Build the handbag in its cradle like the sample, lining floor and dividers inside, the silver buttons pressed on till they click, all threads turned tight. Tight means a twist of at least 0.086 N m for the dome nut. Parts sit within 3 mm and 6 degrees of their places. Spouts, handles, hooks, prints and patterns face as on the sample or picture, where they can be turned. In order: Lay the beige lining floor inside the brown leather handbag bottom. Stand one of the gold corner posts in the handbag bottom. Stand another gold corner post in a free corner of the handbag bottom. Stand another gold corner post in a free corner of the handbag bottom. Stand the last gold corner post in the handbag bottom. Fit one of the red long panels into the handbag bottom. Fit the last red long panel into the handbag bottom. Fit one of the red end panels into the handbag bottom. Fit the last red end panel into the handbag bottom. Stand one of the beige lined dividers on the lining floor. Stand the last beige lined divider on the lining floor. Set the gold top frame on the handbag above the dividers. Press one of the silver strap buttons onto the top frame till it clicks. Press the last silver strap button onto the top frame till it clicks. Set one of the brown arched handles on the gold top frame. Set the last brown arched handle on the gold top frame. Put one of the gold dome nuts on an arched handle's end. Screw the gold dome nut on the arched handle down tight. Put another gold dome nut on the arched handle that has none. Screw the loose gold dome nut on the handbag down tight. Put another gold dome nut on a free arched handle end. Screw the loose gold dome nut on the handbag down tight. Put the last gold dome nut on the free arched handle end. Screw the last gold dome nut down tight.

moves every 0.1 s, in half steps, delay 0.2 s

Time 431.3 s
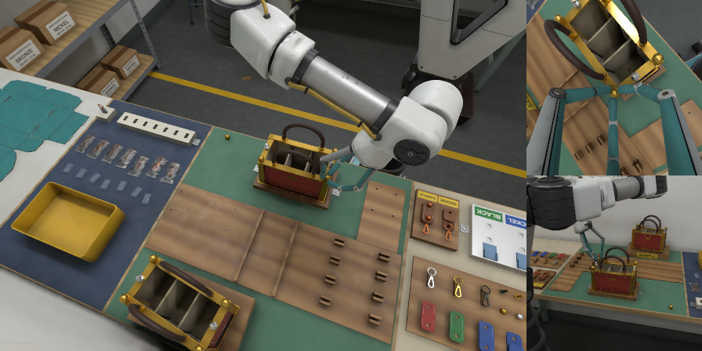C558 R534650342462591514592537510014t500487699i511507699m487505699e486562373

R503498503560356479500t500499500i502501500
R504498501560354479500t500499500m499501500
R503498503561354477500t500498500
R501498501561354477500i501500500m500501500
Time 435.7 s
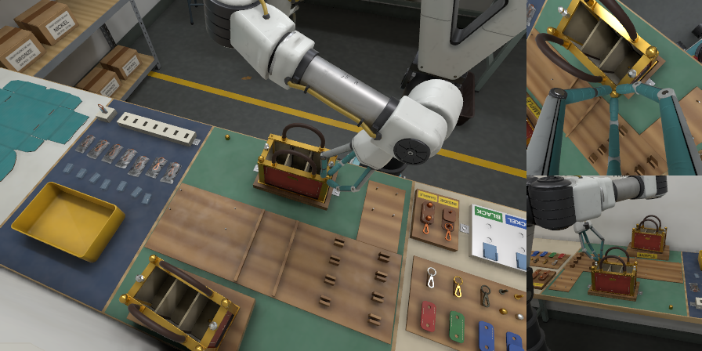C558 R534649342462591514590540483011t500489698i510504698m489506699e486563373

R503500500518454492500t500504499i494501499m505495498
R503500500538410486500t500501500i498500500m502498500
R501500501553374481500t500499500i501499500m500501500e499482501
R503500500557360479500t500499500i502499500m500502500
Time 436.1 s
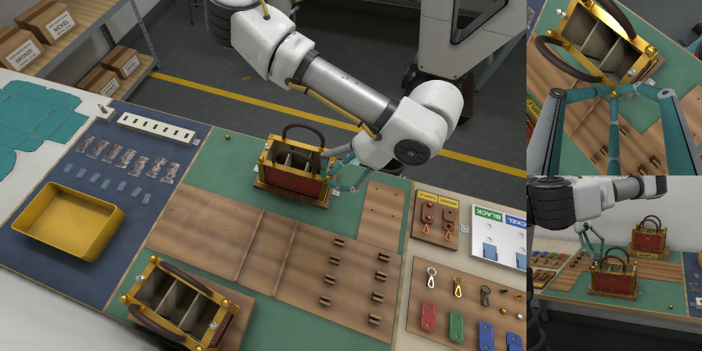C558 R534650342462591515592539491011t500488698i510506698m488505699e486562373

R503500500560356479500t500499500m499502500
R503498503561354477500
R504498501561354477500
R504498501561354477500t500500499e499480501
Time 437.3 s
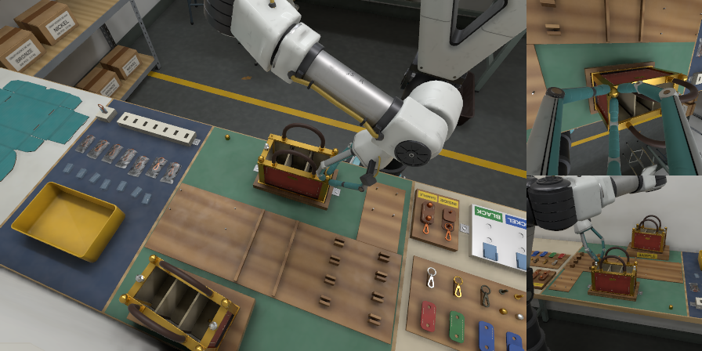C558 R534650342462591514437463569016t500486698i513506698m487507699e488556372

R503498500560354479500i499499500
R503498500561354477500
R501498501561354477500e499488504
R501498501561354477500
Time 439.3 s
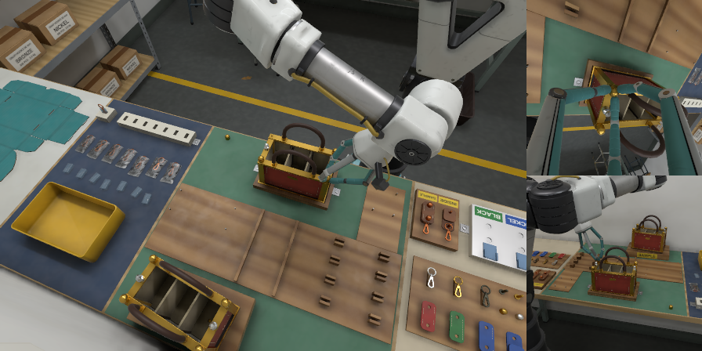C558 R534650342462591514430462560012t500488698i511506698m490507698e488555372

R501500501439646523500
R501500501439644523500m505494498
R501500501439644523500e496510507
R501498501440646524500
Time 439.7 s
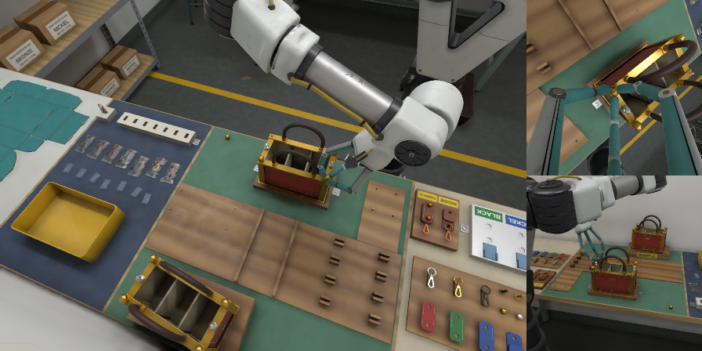C558 R534650342462591514512489599011t500487698i512505698m491506698e487559372

R501498501440646524500
R501502501440646524500
R501500501439646523500
R501500501443638521500e492514509
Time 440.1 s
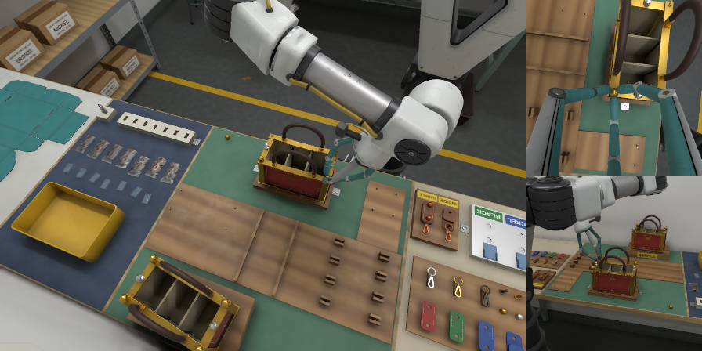C558 R534650342462591514578523558011t500487698i510505697m490505698e487560373

R501500501458602516500
Rt500506498i494500499m507493497
R501500501490524505500
hold
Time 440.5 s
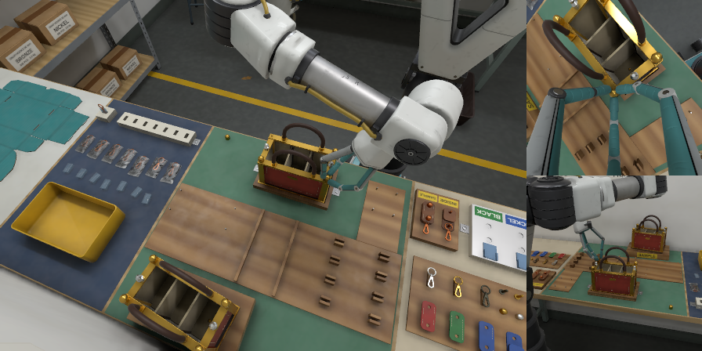C558 R534650342462591515591539488011t500487698i510503697m490506699e486562373

hold
R501500501
hold
R501500501504490498500t500503500i497500500m504496499
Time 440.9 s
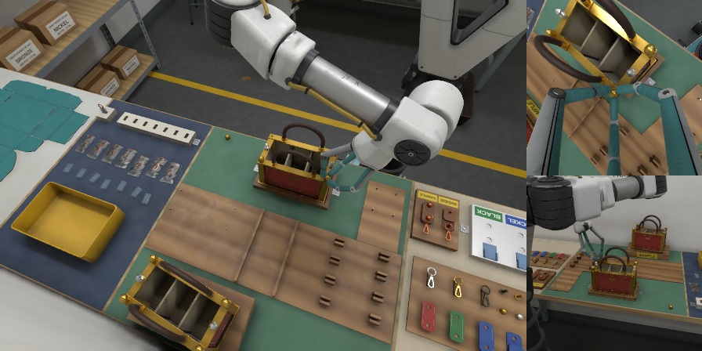C558 R534650342462591515590540481011t500488698i510504697m489506699e486562373

R501500501510474495500t500501500i499500500m500500501
R501500501521450492500t500499500i501500500m499500500
R501500501529426489500t500498500i501501500m499501500
R501500501540404485500m499501499
R501500501546388482500i501500500
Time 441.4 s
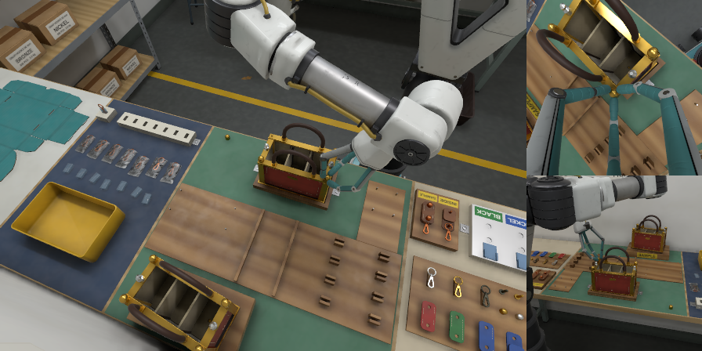C558 R534650342462591514592539492013t500487698i511505697m488506699e486562373

R501498501546380477500m500502500
R499496501537380469500e473486541
R494494503524390456500
R489494506506406443500
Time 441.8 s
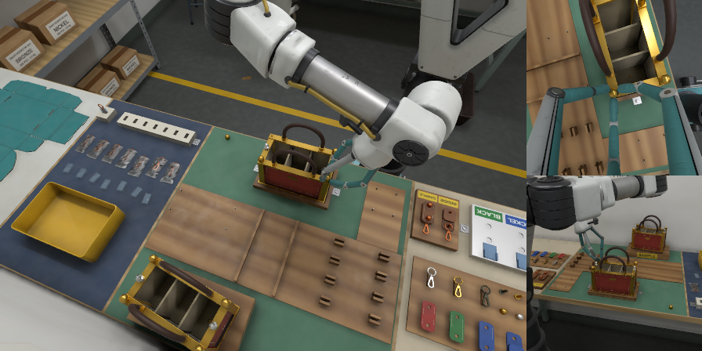C558 R534650342463592514582526550016t500485699i512506698m487507699e486561373

R486496509494428438500i500500499
R486496506488446445500
R490496505488464462500
R497496500492480479500m499500500
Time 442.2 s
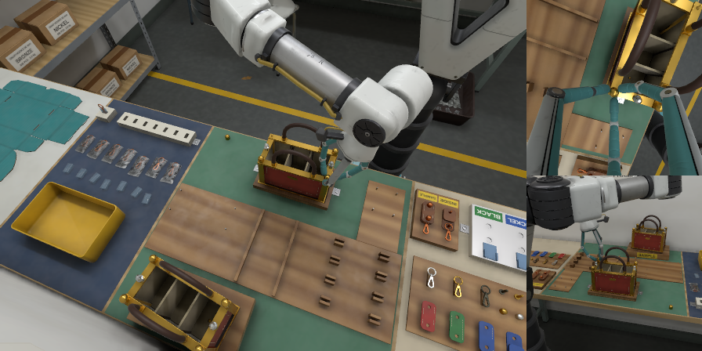C558 R534650342487599505543501590016t500485699i513506697m487507699e474562396

hold
hold
Rt500498500i501501501m498502500
Ri502502502
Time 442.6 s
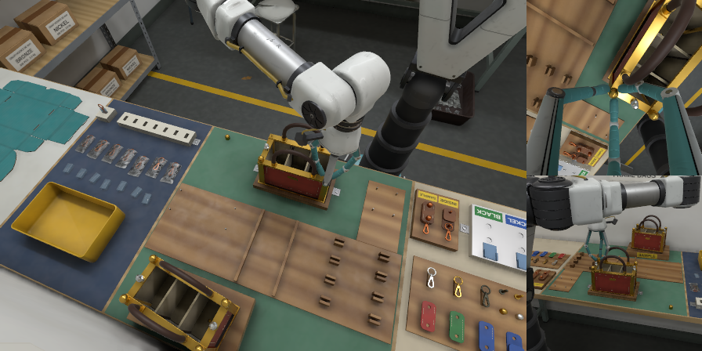C558 R533650342500600500533500595017t500485699i513506697m486507699e472563403

Rt500497501i503502502m498502501
Ri502502502
R503500503
hold
hold
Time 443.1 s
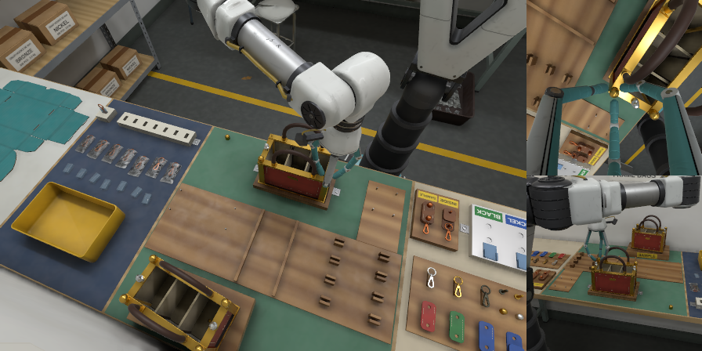C558 R534650342500600500533500595024t500482699i516509699m484510700e472564403

Rt500505500i495497500m505497500
R501498501500502500500
Rt500505500i495497500m505497500
R501498501500504500500t500505500i495497500m505497500
Rt500502499i497498499m503498499
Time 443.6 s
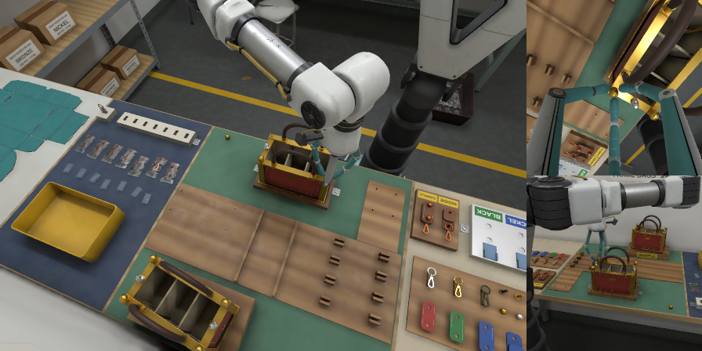C558 R534650342500600500533500595016t500486700i512507700m487507700e471564403

Rt500507497i491495496m509494496
R503498503500504500500t500512495i485492493m516491493
R501498501500508500500t500514495i483491492m518490492
R501498501500530500500i484491493m517490492
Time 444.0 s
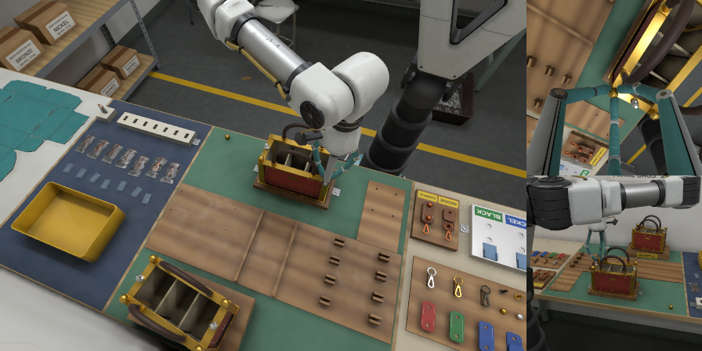C558 R533650343500600500534500594012t500487699i510505700m489506700e471564404

R503498500500556500500i485491493e500496503
R501496501500578500500
R501496501500588500500m516489493
R501496501500592500500
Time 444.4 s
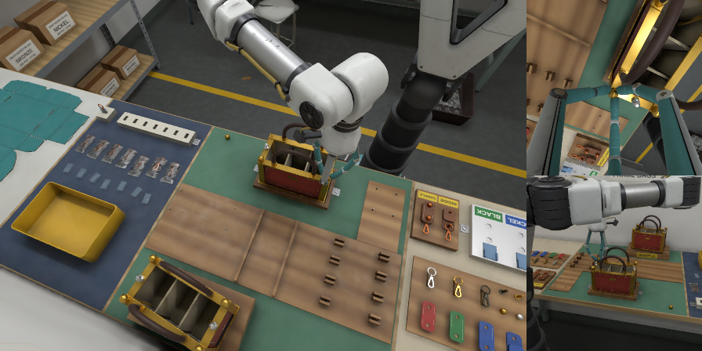C558 R533651343500600500546500589010t500488699i508505699m490507699e471564404

R501496501501592501500
R501498501501592501500
R501498501501586501500
R501496501500564500500i485490493m515487492
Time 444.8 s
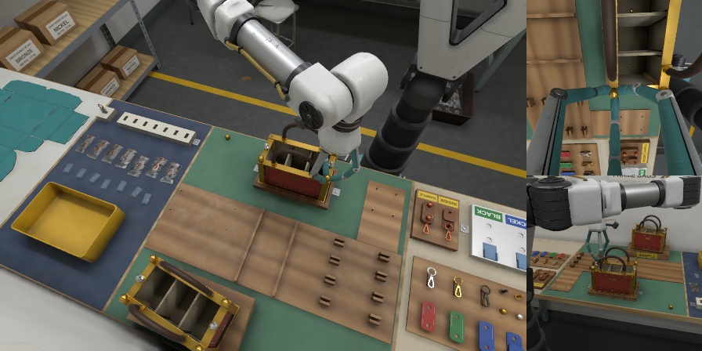C558 R533651343501600500582499557010t500488699i509505699m490507699e471564404

hold
hold
hold
hold
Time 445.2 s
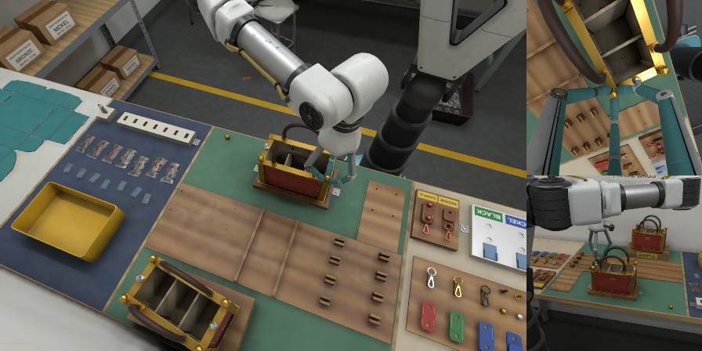C558 R534651343501600500598499521010t500488699i509506699m490506699e471565404

hold
R501496501499470501500t500506498i493495497m508494497e501490501
R501496501499440501500t500501500i500500501m500500501
R501496501499416501500t500499500i501500500m499500500
R501498501500408500500t500498500i501500500m499501500
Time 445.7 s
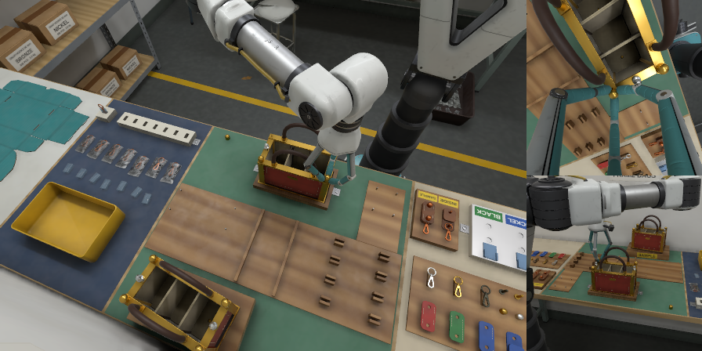C558 R534651343501600500598499521010t500488699i509506699m490507699e471565404

R503498500500406500500t500498500i502501499m500501499
R503498500500404500500t500497500m499502499
R504498501500404500500t500496500i505503500m497502499
R504498501500410500500e499496504
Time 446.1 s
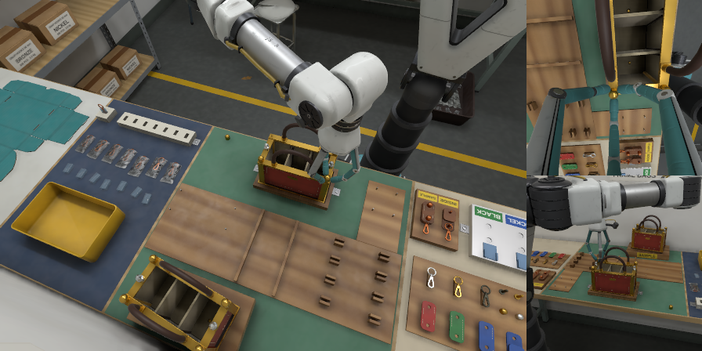C558 R533650343500600500573500568016t500485699i511507699m487508700e471564404

R503498500499434501500i504501500
R503498500t500499500
Ri501500500
hold
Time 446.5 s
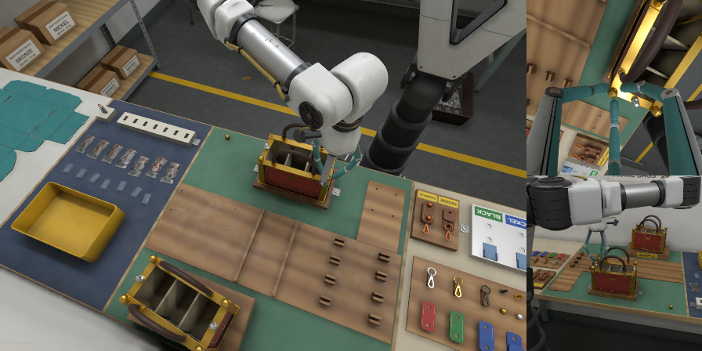C558 R533650342500600500536500593024t500482699i516509699m484510699e471563404

hold
hold
Rt500504500i496498500m503498500
R503498500500502500500
Rt500504500i496498500m503498500
